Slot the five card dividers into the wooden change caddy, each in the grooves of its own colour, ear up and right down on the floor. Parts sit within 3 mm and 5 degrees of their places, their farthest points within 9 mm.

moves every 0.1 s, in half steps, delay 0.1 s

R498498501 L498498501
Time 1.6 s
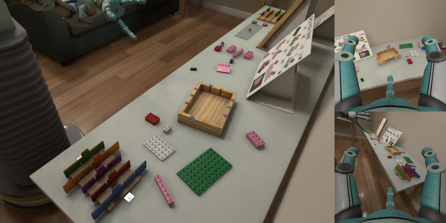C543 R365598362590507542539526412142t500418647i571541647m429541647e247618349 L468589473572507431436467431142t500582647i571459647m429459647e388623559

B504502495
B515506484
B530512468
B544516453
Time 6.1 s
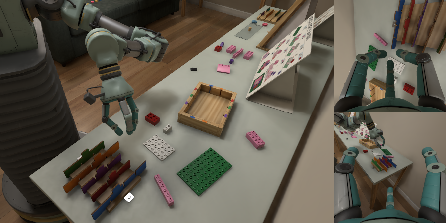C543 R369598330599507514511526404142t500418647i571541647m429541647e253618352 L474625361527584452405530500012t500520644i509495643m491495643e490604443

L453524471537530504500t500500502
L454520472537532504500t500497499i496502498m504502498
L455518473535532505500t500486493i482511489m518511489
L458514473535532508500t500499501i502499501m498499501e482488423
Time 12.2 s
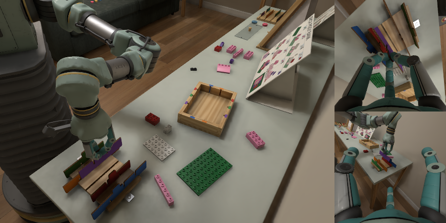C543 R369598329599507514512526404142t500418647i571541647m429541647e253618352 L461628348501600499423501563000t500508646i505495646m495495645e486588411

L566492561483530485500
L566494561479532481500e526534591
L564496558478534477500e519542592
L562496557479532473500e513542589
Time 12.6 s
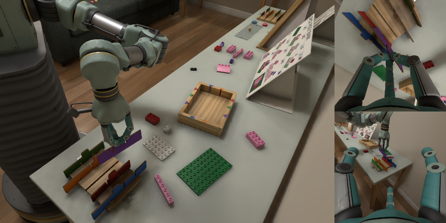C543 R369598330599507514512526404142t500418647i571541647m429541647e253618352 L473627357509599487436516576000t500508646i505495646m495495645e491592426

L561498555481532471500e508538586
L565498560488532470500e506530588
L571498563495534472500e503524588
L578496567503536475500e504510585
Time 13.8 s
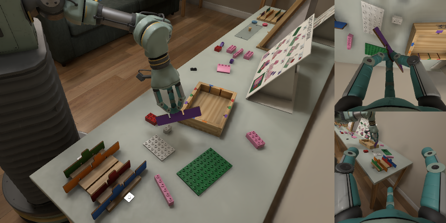C543 R369598330599507514511526404142t500418647i571541647m429541647e253618352 L513625390530594482504517598000t500508646i505495646m495495645e493594467

L571494557528534515500
L567494553525532520500
L565494554523532525500
L567496555521534525500
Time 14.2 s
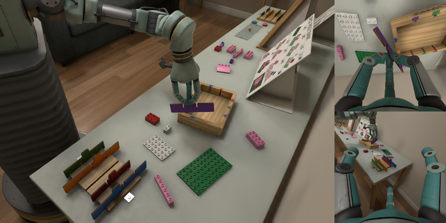C543 R369598330599507514511526404142t500418647i571541647m429541647e253618352 L525625400517598492523504597000t500508646i505495646m495495645e494590467

L568498557516534523500
L568504557512530516500
L562508554507524510500
L547514541503516503500
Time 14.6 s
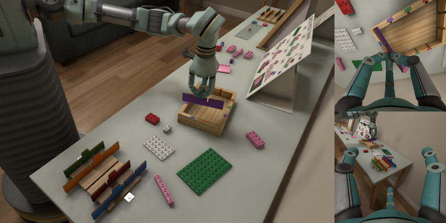C543 R370598330599507514511526404142t500418647i571541647m429541647e253618352 L537626410504600499540499592000t500508646i505495646m495495645e495589464

L528516526
L511514512
L503506506501500499500
hold
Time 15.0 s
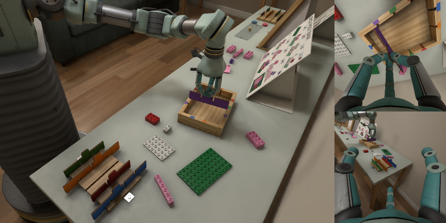C543 R370598330599507514511526404142t500418647i571541647m429541647e253618352 L541629413504600499543499590000t500508646i505495646m495495645e494591464

hold
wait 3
L494494500
hold
hold
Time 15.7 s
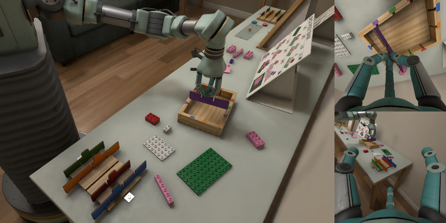C543 R370598330599507514511526404142t500418647i571541647m429541647e253618352 L541629413504600499543499590000t500508646i505495646m495495645e494590464

hold
hold
L496502501
L494508500
L493514501
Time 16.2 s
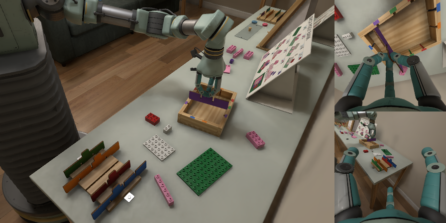C543 R370598330599507514511526404142t500418647i571541647m429541647e253618352 L540629413504600499543499590000t500508646i505495646m495495645e494591464

L493516501499502499500
L496518501
L496518501
L499516501
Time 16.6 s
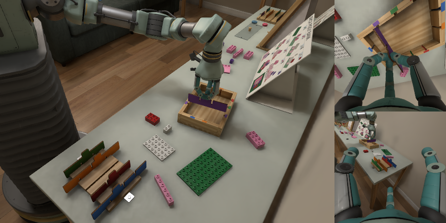C543 R369598330599507514511526404142t500418647i571541647m429541647e253618352 L540633413504600499544499590000t500508646i505495646m495495645e494593465

L499514501
L499512501
L496512501
L496508501
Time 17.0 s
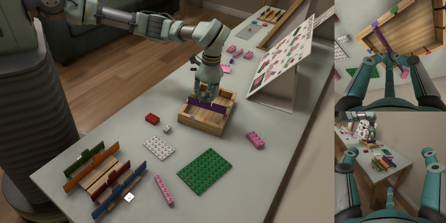C543 R370598330599507514511526404142t500418647i571541647m429541647e253618352 L540635413504600499544499590000t500508646i505495646m495495645e493594465

L494506503
L496506501501500501500
L496508501
L500512500501500504500
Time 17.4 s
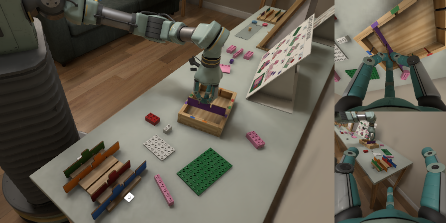C543 R369598330599507514511526404142t500418647i571541647m429541647e253618352 L540637413504600499544499590000t500508646i505495646m495495645e493595465

L500514500503500506500
hold
hold
hold
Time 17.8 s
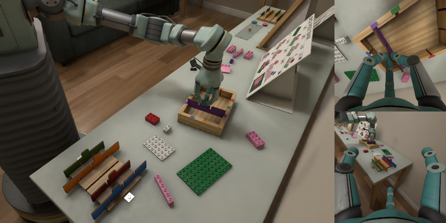C543 R370598330599507514511526404142t500418647i571541647m429541647e253618352 L540639413501600501544499590000t500508646i505495646m495494645e493596463

hold
L499506501
L499512501
L499518501
L499520501
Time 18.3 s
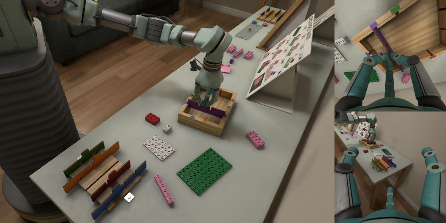C543 R369598330599507514511526404142t500418647i571541647m429541647e253618352 L540640413501600501544499590000t500508646i505495646m495494645e493597463

L499522501
L499520501
L499518501
L499514501501500501500
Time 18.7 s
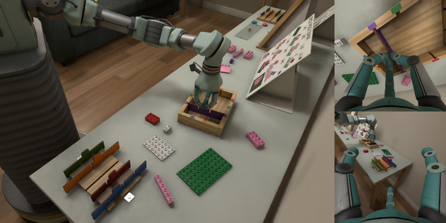C543 R369598330599507514511526404142t500418647i571541647m429541647e253618352 L540644413501600500544499590000t500508646i505495646m495494645e492599463

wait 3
Lt500474483i472519474m528518475
Lt500491495i489507493m511507493
Lt500501500i501500500m499500500
Lt500502500i501499500m498499500
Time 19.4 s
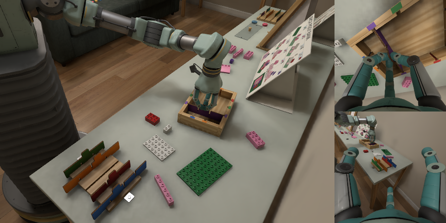C543 R369598330599507514511526404142t500418647i571541647m429541647e253618352 L540644413501600501544499590002t500509647i506494647m494494645e492599462

Lt500503500i502499500m498499500
Lt500503499i503499499m497498499
Lt500506499i506498499m495498500
L499496501t500505500i508498500m493499501
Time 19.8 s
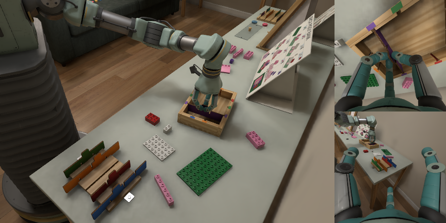C543 R370598330599507514511526404142t500418647i571541647m429541647e253618352 L540645413500600501544499590009t500514646i509492646m491492645e492599462

Li506499501
Li503500501
L497494500
L499486501
L497474500
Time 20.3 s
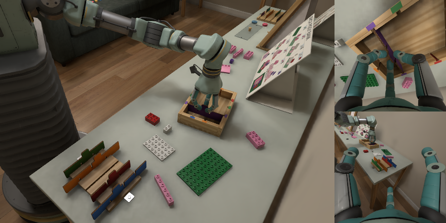C543 R370598330599507514511526404142t500418647i571541647m429541647e253618352 L540645412500600501544499590018t500517646i515491647m486492646e492599462

L493460496
L482452484499502499500
L464460462499514496500
L445474442496528490500
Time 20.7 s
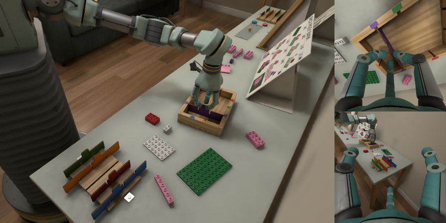C543 R370598330599507514511526404142t500418647i571541647m429541647e253618352 L539639411501600501544499590018t500517646i515491647m486492646e493595462

L427490423492544477500e490532496
L420498416488554464500e482552501
L416502414484558454500e473568501
L416502414483560453500e469574491
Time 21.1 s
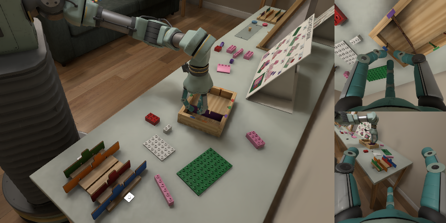C543 R370598330599507514511526404142t500418647i571541647m429541647e253618352 L528638398515599495565494576018t500517646i515491647m486492646e491602462

L413502409488562462500e471570470
L410502403495566472500e475562444
L408502397503568480500e481548422
L409500396507568487500e481538410
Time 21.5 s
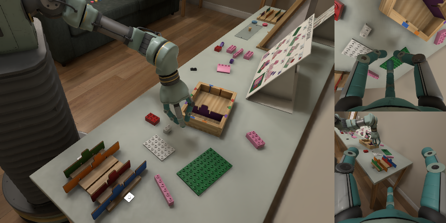C543 R369598330599507514511526404142t500418647i571541647m429541647e253618352 L514638382531593480586481548018t500517646i515491647m486492646e486613456

L409500396512568489500e480530403
L409498396512568492500e477524398
L409496399516568496500e479510388
L412496399523568503500
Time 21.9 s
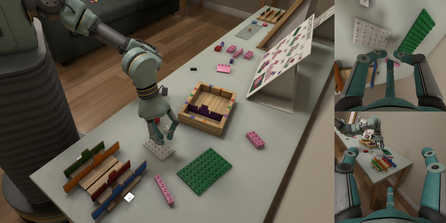C543 R369598330599507514511526404142t500418647i571541647m429541647e253618352 L498639363528592474596473509018t500517646i515491647m486492646e483617439

L418496402532564514500e492456372
L422496403539562521500e495428367
L426494408542560524500e488416365
L427494412539558524500e474420365
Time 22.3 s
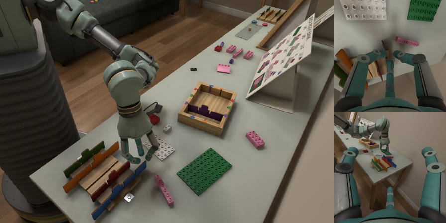C543 R369598329599507514511526404142t500418647i571541647m429541647e253618352 L484639346512598485593484467018t500517646i515491647m486492646e482607417

L433498420529548516500
L440504431517536509500
L455518452507522504500
L470528471
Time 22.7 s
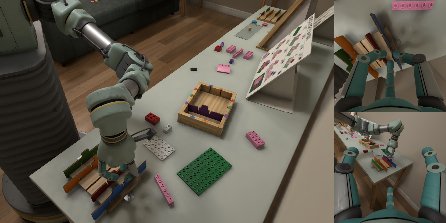C543 R369598329599507514511526404142t500418647i571541647m429541647e253618352 L472639333500600500581500442018t500517646i515491647m486492646e475600399

L486534488
L494530497
L501518501
L500508503
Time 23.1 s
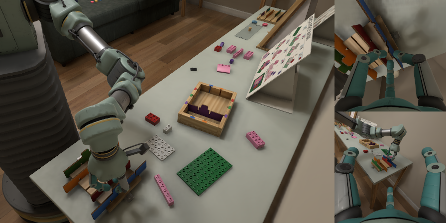C543 R369598330599507514511526404142t500418647i571541647m429541647e253618352 L469645330500600501579501439018t500517646i515491647m486492646e472604398

hold
hold
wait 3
L501498504
hold
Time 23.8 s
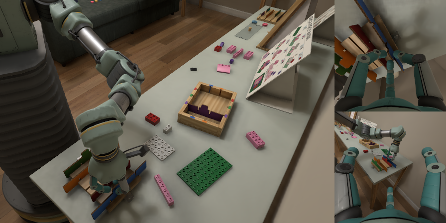C543 R369598329599507514511526404142t500418647i571541647m429541647e253618352 L469646330500600500580500440018t500517646i515491647m486492646e472605398

L503498503
hold
hold
L500496503
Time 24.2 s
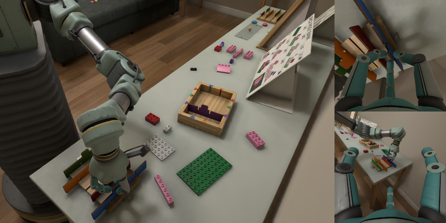C543 R369598329599507514511526404142t500418647i571541647m429541647e253618352 L470646330500600500580500440018t500517646i515491647m486492646e472605398

hold
Lt500495500i495503500m503502500
hold
Lt500495500m504502500
Lt500495500i495503499m504502500
Lt500495500i495503499m504502500
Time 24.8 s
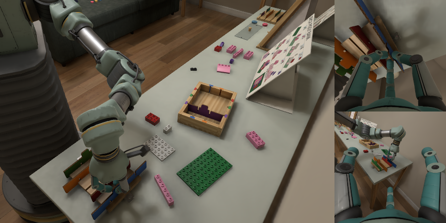C543 R369598330599507514511526404142t500418647i571541647m429541647e253618352 L470646330500600500580500440009t500512647i511494647m489493646e472605398

Lt500501500i499501500m504503500
Lm504503500
Lm505504499
Lt500498499i498502499m502502499
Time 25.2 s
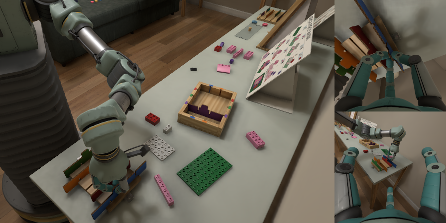C543 R369598330599507514511526404142t500418647i571541647m429541647e253618352 L470646330500600500580500440006t500513647i509494647m492495647e472605398

Lt500485493i483510489m516510489
Lt500473483i470518474m528517474
Lt500467475i464521462m536521461
L500494503t500468476m535521462
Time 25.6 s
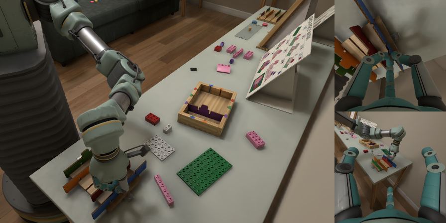C543 R369598329599507514511526404142t500418647i571541647m429541647e253618352 L470646330500600500580500440000t500510646i506496645m495496645e472605398

L500490503t500469477m534521463
L500478503t500470478i466521464
L500466503
L500450503
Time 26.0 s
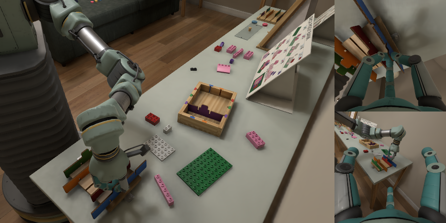C543 R369598329599507514511526404142t500418647i571541647m429541647e253618352 L470644330500600500580500439000t500509645i505496645m496496645e473603398

L499436501
L500432503e520440492
L500438503
L500456503
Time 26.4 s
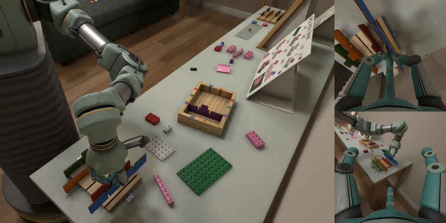C543 R369598329599507514511526404142t500418647i571541647m429541647e253618352 L470634330500600500580500439000t500509645i505496645m496496645e476594398

L500474503
hold
hold
hold
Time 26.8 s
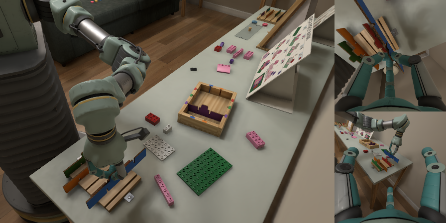C543 R369598329599507514511526404142t500418647i571541647m429541647e253618352 L470630330500600500580500440000t500509645i505496645m496496645e477591397

L504490507
L510482516
L523478536499500499500
L538480558494498497500
L555488581485496490500
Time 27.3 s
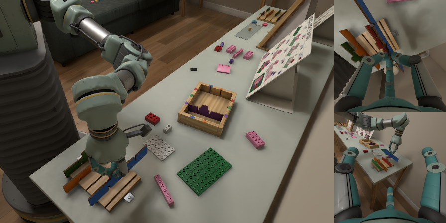C543 R369598329599507514512526404142t500418647i571541647m429541647e253618352 L472628333500600500580500440000t500509645i505496645m496496645e481590402

L563494592475494482500
L564498596469494477500
L563500595468494472500e535548632
L564500596470494471500e525546634
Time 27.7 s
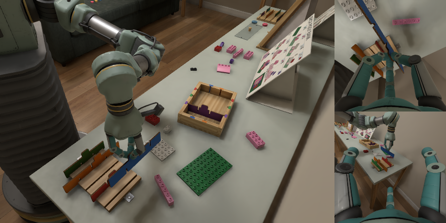C543 R369598330599507514512526404142t500418647i571541647m429541647e253618352 L483627348511598486581483443000t500509645i505496645m496496645e490595424

L567500599475492471500
L574498604486492477500
L577498607498492486500
L579496610504490493500
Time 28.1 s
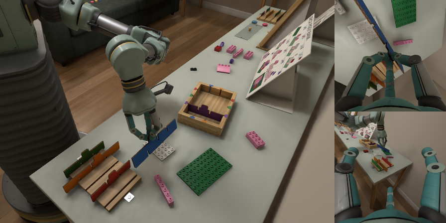C543 R369598330599507514511526404142t500418647i571541647m429541647e253618352 L495627364527593474579463450000t500509645i505496645m496496645e493598446

L579496610509490495500
L581494611509490495500e504458606
L579494610510490496500e500452599
L578494608514490506500e498450582
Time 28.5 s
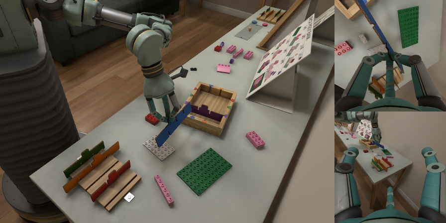C543 R369598330599507514511526404142t500418647i571541647m429541647e253618352 L509627383531593479580462453000t500509645i505496645m496496645e494590465

L575494602519490517500
L573492594523492530500
L571492590525492535500
L568492589522494537500
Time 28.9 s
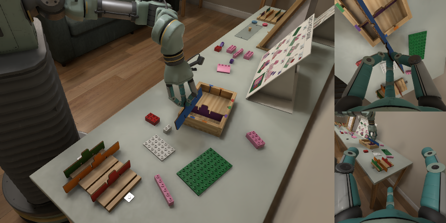C543 R369598330599507514511526404142t500418647i571541647m429541647e253618352 L522627400522597491586477454000t500509645i505496645m496496645e494582473

L567494591519494534500
L562498585513494526500
L555504575
L537512553504498504500
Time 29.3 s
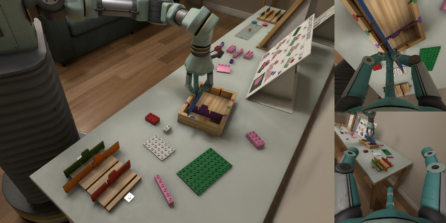C543 R370598330599507514511526404142t500418647i571541647m429541647e253618352 L533626415503600502590498456000t500509645i505496645m496496645e495580474

L522516535
hold
L501504507
hold
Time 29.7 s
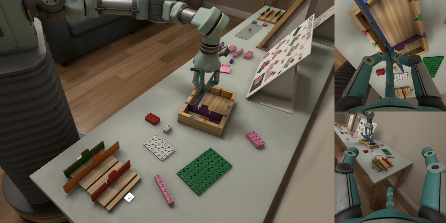C543 R370598330599507514511526404142t500418647i571541647m429541647e253618352 L537629421502600503590500457000t500509645i505496645m496496645e494579475

hold
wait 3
L494498500
hold
hold
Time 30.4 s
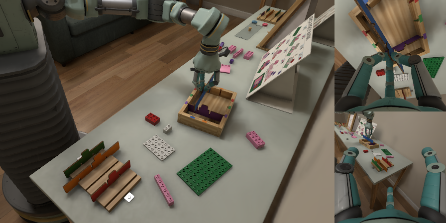C543 R370598330599507514511526404142t500418647i571541647m429541647e253618352 L537629421502600503590500457000t500509645i505496645m496496645e494579475

L496496501
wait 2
L497506503499498501500
L498516504
L500522503
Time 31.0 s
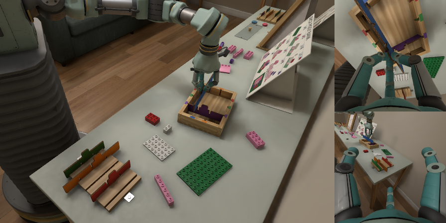C543 R370598330599507514511526404142t500418647i571541647m429541647e253618352 L537630421501600503590500457000t500509645i505496645m496496645e494579476

L499522501
L497518500
L496514501
L497512503
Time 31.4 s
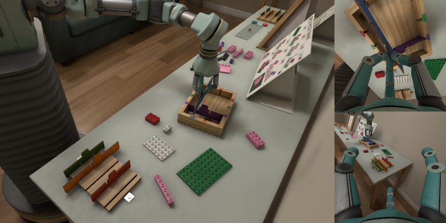C543 R370598330599507514511526404142t500418647i571541647m429541647e253618352 L537634421501600503590500457000t500509645i505496645m496496645e494580476

L499510501
L497508500
L496506498
L496506498
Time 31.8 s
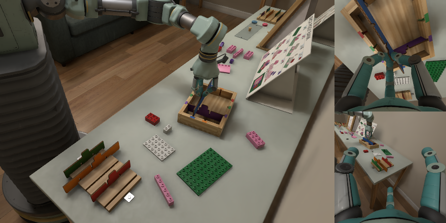C543 R370598330599507514511526404142t500418647i571541647m429541647e253618352 L537636421501600502591500457000t500509645i505496645m496496645e494581476

L497508500497500500500
L499510501
L498512504496500501500
hold
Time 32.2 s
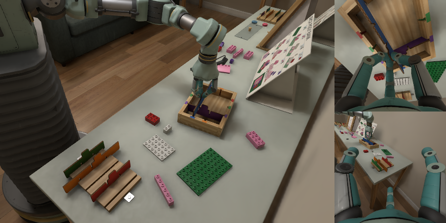C543 R370598330599507514511526404142t500418647i571541647m429541647e253618352 L537638421501600501591500458000t500509645i505496645m496496645e494581476

hold
hold
hold
L497504500
L499510501
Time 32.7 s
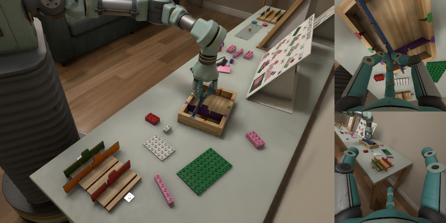C543 R369598330599507514511526404142t500418647i571541647m429541647e253618352 L537639421501600500591500458000t500509645i505496645m496496645e493581477

L499518501499500501500
L497520503
L496520501
L496518501
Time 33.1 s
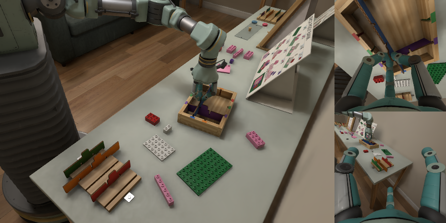C543 R369598330599507514511526404142t500418647i571541647m429541647e253618352 L537642422500600500591500458000t500509645i505496645m496496645e493582477

L497516500
L499512501
hold
hold
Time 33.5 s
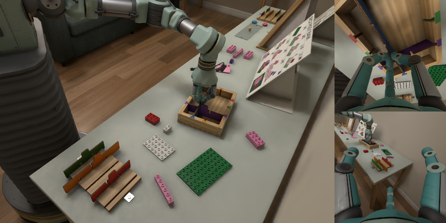C543 R369598330599507514511526404142t500418647i571541647m429541647e253618352 L537644421500600500591500458000t500509645i505496645m496496645e493583477

hold
Lt500476484i472517475m527517474
Lt500491495i489507493m511507493
Lt500501500i501500500m499500500
Lt500502500i502499500m499499500
Lt500503500i502499500m498499500
Lt500503500i503499500m497499500
